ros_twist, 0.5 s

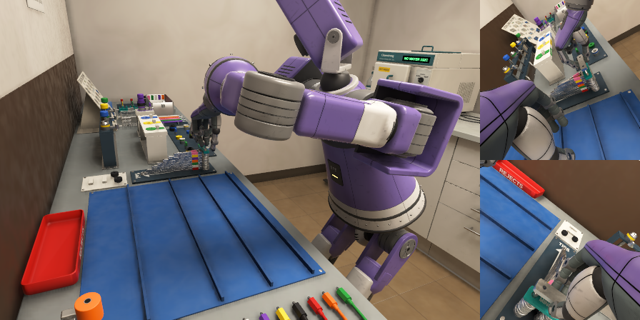R 299 -424 117, 0 0 -100, 100 4 0, 13, tips 14 33 124, 23 61 125, 6 61 125, -10 43 55. L 351 -197 177, 0 0 -100, -25 97 0, 31, tips 15 -24 125, 24 -70 126, 7 -70 126, -10 -41 66. Base. Camera 596 607 462, -37 -85 -37, -92 39 3

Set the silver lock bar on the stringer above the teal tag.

right_twist: {linear: {x: 0.000, y: 0.000, z: -0.024}, angular: {x: -0.01, y: 0.00, z: -0.01}}
right_gripper: {position: 0.000}
right_thumb: {thumb_x: 0.000, thumb_y: 0.000, thumb_z: 0.000}
right_index: {index_x: 0.000, index_y: 0.000, index_z: 0.000}
right_middle: {middle_x: 0.000, middle_y: 0.000, middle_z: 0.000}
right_ring: {ring_x: 0.000, ring_y: 0.000, ring_z: 0.000}
left_twist: {linear: {x: 0.000, y: 0.000, z: 0.000}, angular: {x: 0.00, y: 0.00, z: 0.00}}
left_gripper: {position: 0.032}
left_thumb: {thumb_x: 0.000, thumb_y: 0.000, thumb_z: 0.000}
left_index: {index_x: 0.000, index_y: 0.000, index_z: 0.000}
left_middle: {middle_x: 0.000, middle_y: 0.000, middle_z: 0.000}
left_ring: {ring_x: 0.000, ring_y: 0.000, ring_z: 0.000}
cmd_vel: {linear: {x: 0.000, y: 0.000}, angular: {z: 0.000}}
